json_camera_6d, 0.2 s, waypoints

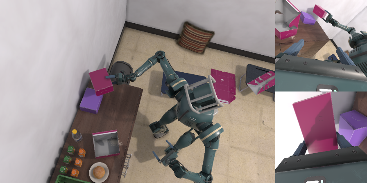R -246 -90 1792, -99 13 -10, -3 48 88, 86. L 160 388 1517, -53 -61 60, 77 -64 4, 110. Camera 2602, 9 -44 -89
{"right": {"position": [-0.246, -0.090, 1.792], "rotation": [-0.159, -0.869, 0.468, -0.031, 0.478, 0.878], "gripper": 0.086}, "left": {"position": [0.160, 0.388, 1.517], "rotation": [-0.358, -0.478, -0.802, 0.770, -0.636, 0.035], "gripper": 0.110}}

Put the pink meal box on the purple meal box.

{"right": {"position": [-0.263, -0.059, 1.785], "rotation": [0.014, -0.876, 0.482, -0.043, 0.481, 0.876], "gripper": 0.082}, "left": {"position": [0.160, 0.388, 1.517], "rotation": [-0.358, -0.478, -0.802, 0.771, -0.636, 0.035], "gripper": 0.110}}
